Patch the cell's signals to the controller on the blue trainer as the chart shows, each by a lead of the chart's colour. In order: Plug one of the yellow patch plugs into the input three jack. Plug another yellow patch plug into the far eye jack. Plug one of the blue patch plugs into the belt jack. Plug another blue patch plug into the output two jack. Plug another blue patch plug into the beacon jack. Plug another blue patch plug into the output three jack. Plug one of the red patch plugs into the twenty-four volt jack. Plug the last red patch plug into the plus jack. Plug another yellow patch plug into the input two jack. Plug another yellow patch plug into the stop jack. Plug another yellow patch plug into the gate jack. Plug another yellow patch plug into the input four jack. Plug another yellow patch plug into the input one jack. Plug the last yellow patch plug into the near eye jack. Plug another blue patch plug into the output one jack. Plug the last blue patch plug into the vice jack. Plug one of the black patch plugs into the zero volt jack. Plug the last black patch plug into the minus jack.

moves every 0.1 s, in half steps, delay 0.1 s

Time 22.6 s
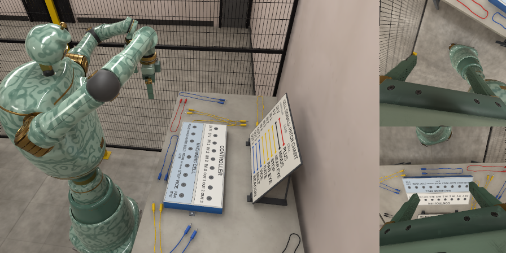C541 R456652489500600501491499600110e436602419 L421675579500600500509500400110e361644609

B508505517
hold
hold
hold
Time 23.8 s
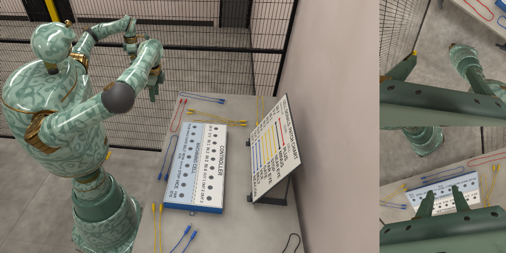C541 R457662483494600507526495597030e444608410 L420675582500600500511500401110e358644611

R496544457505560516500
R496542457504560518500
R496542457504560518500
R496540460504560518500
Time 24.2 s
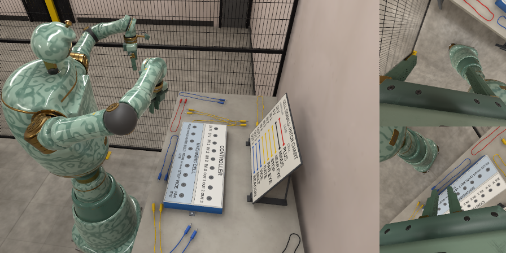C541 R456672474487598516565496576021e446617396 L420675582500600500511500401110e358644611

R496540460502560519500
R496540460501560520500
R496540460499558521500
R497540461499558521500
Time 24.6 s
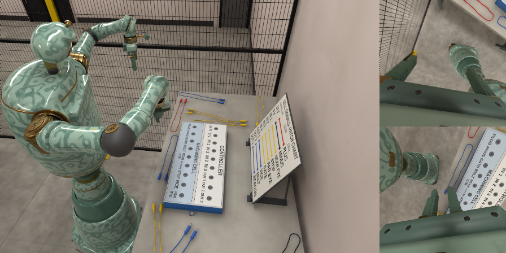C541 R456681465482595524592507540021e445626384 L420675582500600500511500401110e358644611

R497538461500558523500
R497538461499558524500
R497538461499556524500
R497538461497556525500
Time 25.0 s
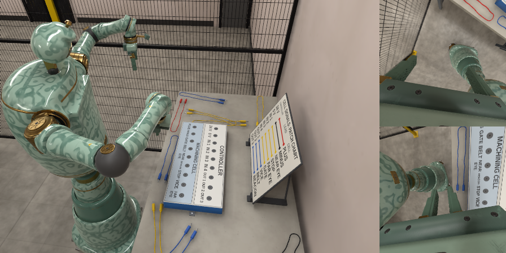C541 R456689457478592533597524498021e442634373 L420675582500600500511500401110e358644611

R499538463497556525500
R497538464497556525500
R496538463496556527500
R497536464496554527500
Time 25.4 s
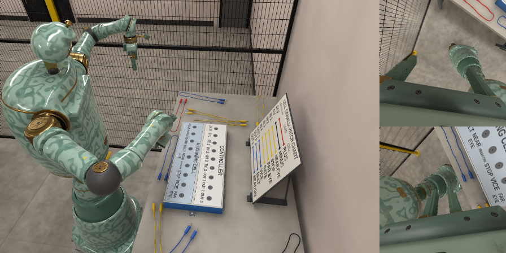C541 R455699448476588542578543455021e434643361 L420675582500600500511500401110e358644611

R497536464494554528500e470516465
R497536464495556529500e468514466
R500534464495554529500
R499536463495554529500
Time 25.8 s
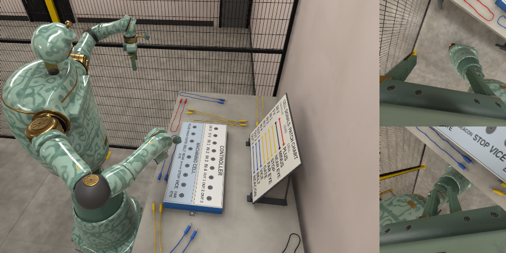C541 R455707440476584549543554428021e428647354 L420675582500600500511500401110e358644611

R497538464495554529500
R497536464494554531500
R498534466494552531500
R498536466495552532500
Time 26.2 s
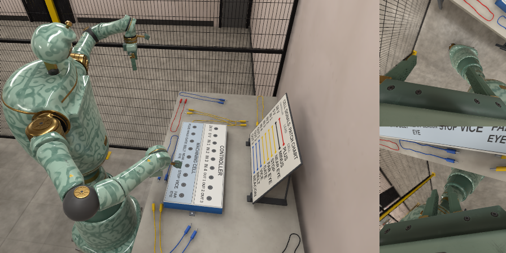C541 R455714433478581554503557418021e423650350 L420675582500600500511500401110e358644611

R498536466495552532500
R497536464495552532500
R497534464495552532500
R500534464493552533500
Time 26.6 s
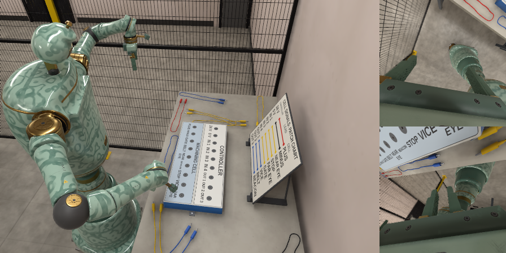C541 R454722426481578560458549423021e416653346 L420675582500600500511500401110e358644611

R500536464493552533500
R498536466495550532500
R497536464496550534500
R497534464495552535500
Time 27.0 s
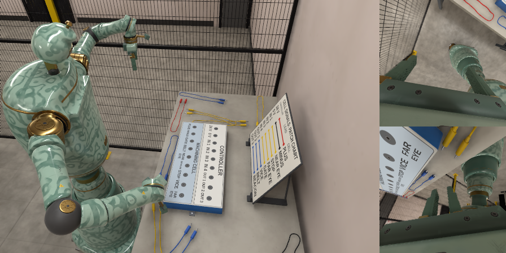C541 R454730417486575564419528449021e410656343 L420675582500600500511500401110e358644611

R499526463495552535500e484496492
R500518464495548532500
R499526470496538527500
R497538477496526518500
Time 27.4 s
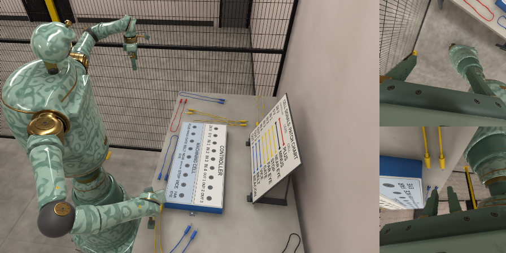C541 R454736410491574566402505480021e407655342 L420675582500600500511500401110e358644611

R499528486499514508500
R499510496500504503500
hold
hold
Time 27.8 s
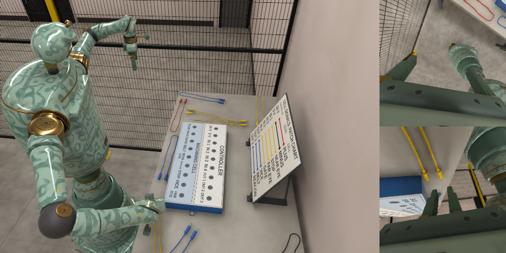C541 R454740408491574566401501486021e407657342 L420675582500600500511500401110e358644611

hold
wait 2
R501498502
hold
hold
